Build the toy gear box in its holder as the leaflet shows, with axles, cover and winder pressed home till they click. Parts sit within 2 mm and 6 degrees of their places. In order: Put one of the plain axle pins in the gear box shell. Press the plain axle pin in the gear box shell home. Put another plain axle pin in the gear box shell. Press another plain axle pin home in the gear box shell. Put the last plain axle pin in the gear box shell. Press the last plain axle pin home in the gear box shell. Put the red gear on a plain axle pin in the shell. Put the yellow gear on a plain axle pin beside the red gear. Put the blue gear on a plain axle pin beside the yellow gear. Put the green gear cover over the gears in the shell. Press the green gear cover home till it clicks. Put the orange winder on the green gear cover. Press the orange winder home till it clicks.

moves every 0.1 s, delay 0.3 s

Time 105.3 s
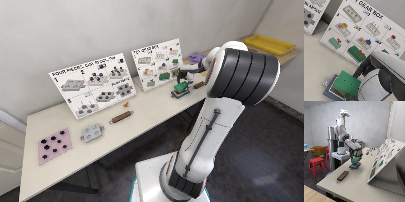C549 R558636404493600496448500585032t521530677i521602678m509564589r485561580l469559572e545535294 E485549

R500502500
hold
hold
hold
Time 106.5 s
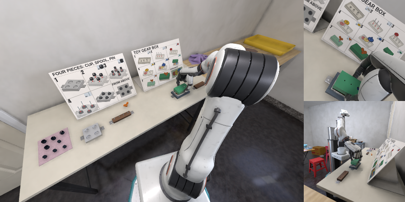C549 R558639404493600496448500585032t520530677i521602678m509564589r485561580l469559572e545536294 E485549

R500503500
R500503501
R500503500
R500504498
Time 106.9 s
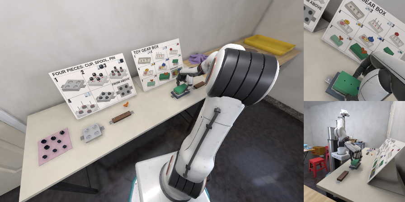C549 R558640404493600496448500585031t520530677i521602678m509564589r485561580l469559572e545536295 E485549

R500504498
R500504499
hold
R499500499
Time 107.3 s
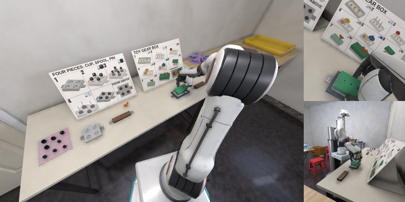C549 R558642404493600496448500585031t520530677i521602678m509564589r485561580l469559572e545536296 E485549

hold
Rt502508499
hold
hold
